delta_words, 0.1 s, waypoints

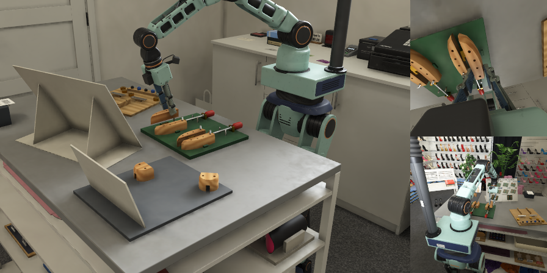R -131 553 1522, 24 95 21, -64 -1 77, 30. Base. Camera 638, 0 40 92, 100 -1 0

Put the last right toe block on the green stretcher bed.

R left 1 away 2 tipaway 0 close 9 B501500500
